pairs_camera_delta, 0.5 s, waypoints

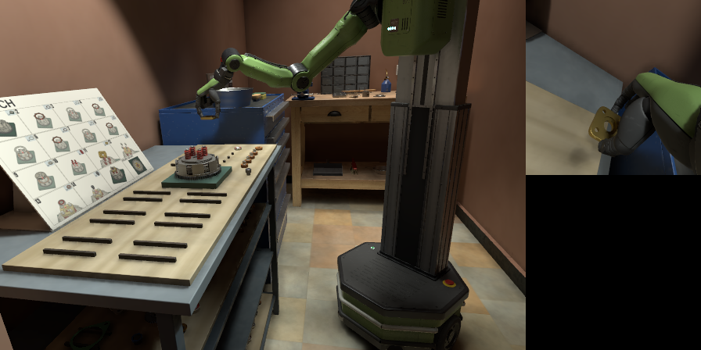R -208 -231 1258, 3 94 33, -95 -7 29, 33, tips 15 12 124, 16 75 126, 6 45 63, -10 43 56. Base. Camera 1121, -5 -95 -31

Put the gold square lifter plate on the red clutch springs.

position x=+0 y=+0 z=-1 rotation rx=-0.1 ry=+0.0 rz=+0.1 grip=-15 thumb thumb_x=+2 thumb_y=+22 thumb_z=-3 index index_x=+2 index_y=-20 index_z=-4 middle middle_x=+0 middle_y=+0 middle_z=+0 ring ring_x=+0 ring_y=+0 ring_z=+0 | base forward=+21 left=+1 turn_left=+4.3
